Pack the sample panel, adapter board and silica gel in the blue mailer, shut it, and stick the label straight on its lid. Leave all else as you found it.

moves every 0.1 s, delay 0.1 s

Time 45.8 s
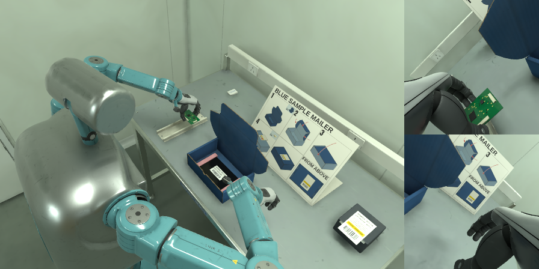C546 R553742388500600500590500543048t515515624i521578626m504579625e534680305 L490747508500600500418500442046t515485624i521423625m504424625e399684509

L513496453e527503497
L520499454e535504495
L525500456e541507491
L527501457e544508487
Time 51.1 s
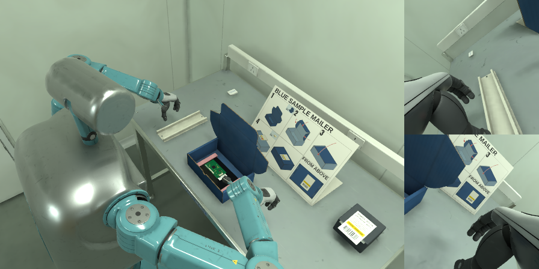C546 R553742388500600500590500543048t515515624i521578626m504579625e534680305 L466746515501600500442500418063t515492624i521414625m504414625e381681508

L466500542500492500500
L466500542501492500500
L466501542501491500500
L466501542500491500500
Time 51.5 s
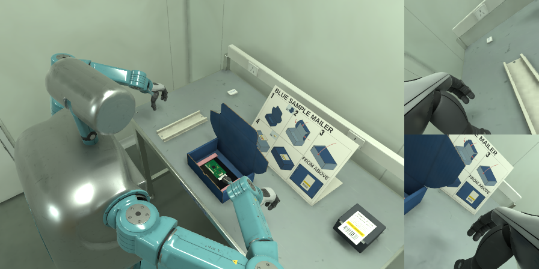C546 R553742388500600500590500543048t515515624i521578626m504579625e534680305 L452746534500600500452500412063t515492624i521414625m504414625e369678504

L466501542500492500500
L466501542500492500500
L466501542500492500500
L467500541501492500500
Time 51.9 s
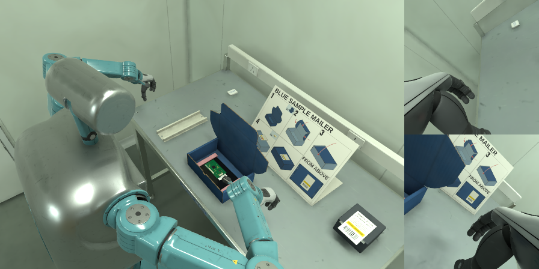C546 R553742388500600500590500543048t515515624i521578626m504579625e534680305 L437747552500600499464499407063t515492624i521414625m504414625e364676502

L468500540501492500500
L471501536500493500500
L476501530500494500500
L484500520501496500500
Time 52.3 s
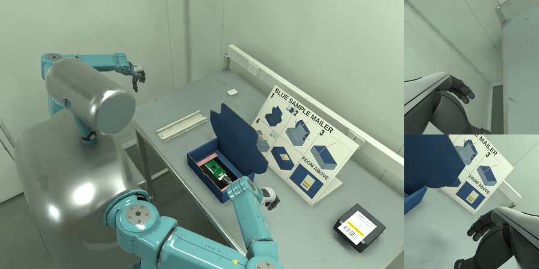C546 R553742388500600500590500543048t515515624i521578626m504579625e534680305 L424747569500600499474499403063t515492624i521414625m504414625e363676502

hold
hold
L500500500
hold
